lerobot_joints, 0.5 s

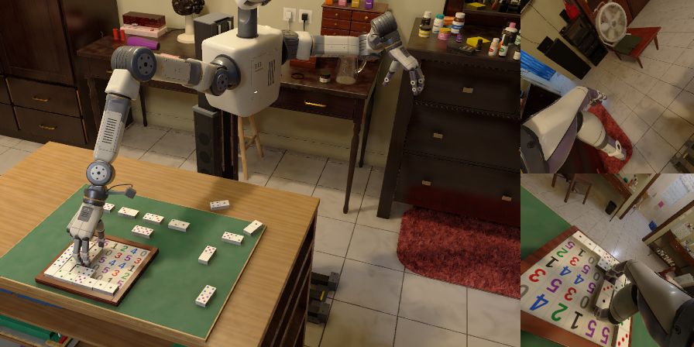R joints 3 118 -82 82 -130 0 -68, 168 -839 862, 0 -3 -100, 31 -95 2, 58, tips 15 11 124, 24 83 126, 7 83 126, -10 42 56, -22 42 51. L joints 83 46 -53 107 63 -101 49, 569 214 1110, 0 0 -100, -100 0 0, 96, tips 15 12 123, 21 -106 124, 4 -106 125, -13 -107 122, -28 -104 102. Torso joints 649. Base. Camera 1151 -1399 1814, -50 67 -55, 80 60 2
{"right_j1.pos": 3.2, "right_j2.pos": 118.4, "right_j3.pos": -81.8, "right_j4.pos": 81.8, "right_j5.pos": -130.2, "right_j6.pos": 0.3, "right_j7.pos": -67.5, "right_grip.pos": 60, "right_thumb_x.pos": 15.0, "right_thumb_y.pos": 10.6, "right_thumb_z.pos": 124.4, "right_index_x.pos": 24.2, "right_index_y.pos": 83.3, "right_index_z.pos": 126.2, "right_middle_x.pos": 6.7, "right_middle_y.pos": 83.1, "right_middle_z.pos": 125.6, "right_ring_x.pos": -10.0, "right_ring_y.pos": 42.4, "right_ring_z.pos": 55.9, "right_little_x.pos": -22.0, "right_little_y.pos": 42.1, "right_little_z.pos": 50.9, "left_j1.pos": 83.4, "left_j2.pos": 45.6, "left_j3.pos": -52.9, "left_j4.pos": 107.2, "left_j5.pos": 62.9, "left_j6.pos": -100.6, "left_j7.pos": 49.2, "left_grip.pos": 100, "left_thumb_x.pos": 15.0, "left_thumb_y.pos": 12.0, "left_thumb_z.pos": 123.1, "left_index_x.pos": 21.1, "left_index_y.pos": -105.6, "left_index_z.pos": 124.2, "left_middle_x.pos": 4.0, "left_middle_y.pos": -106.2, "left_middle_z.pos": 125.3, "left_ring_x.pos": -12.6, "left_ring_y.pos": -106.9, "left_ring_z.pos": 121.5, "left_little_x.pos": -28.1, "left_little_y.pos": -104.4, "left_little_z.pos": 102.2, "t1.pos": 649.3, "forward.pos": 0.0, "left.pos": 0.0, "turn_left.pos": 0.0}

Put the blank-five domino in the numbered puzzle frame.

{"right_j1.pos": 28.8, "right_j2.pos": 118.3, "right_j3.pos": -91.3, "right_j4.pos": 86.0, "right_j5.pos": -146.2, "right_j6.pos": 13.8, "right_j7.pos": -65.8, "right_grip.pos": 77, "right_thumb_x.pos": 15.0, "right_thumb_y.pos": 2.6, "right_thumb_z.pos": 124.5, "right_index_x.pos": 24.1, "right_index_y.pos": 90.6, "right_index_z.pos": 125.9, "right_middle_x.pos": 6.8, "right_middle_y.pos": 92.1, "right_middle_z.pos": 125.6, "right_ring_x.pos": -9.9, "right_ring_y.pos": 40.5, "right_ring_z.pos": 62.0, "right_little_x.pos": -21.5, "right_little_y.pos": 40.5, "right_little_z.pos": 55.0, "left_j1.pos": 83.3, "left_j2.pos": 45.5, "left_j3.pos": -53.1, "left_j4.pos": 106.9, "left_j5.pos": 62.8, "left_j6.pos": -100.4, "left_j7.pos": 49.1, "left_grip.pos": 100, "left_thumb_x.pos": 15.0, "left_thumb_y.pos": 12.0, "left_thumb_z.pos": 123.1, "left_index_x.pos": 21.1, "left_index_y.pos": -105.6, "left_index_z.pos": 124.2, "left_middle_x.pos": 4.0, "left_middle_y.pos": -106.2, "left_middle_z.pos": 125.3, "left_ring_x.pos": -12.6, "left_ring_y.pos": -106.9, "left_ring_z.pos": 121.5, "left_little_x.pos": -28.2, "left_little_y.pos": -104.4, "left_little_z.pos": 102.2, "t1.pos": 649.7, "forward.pos": 0.0, "left.pos": 0.0, "turn_left.pos": 0.0}
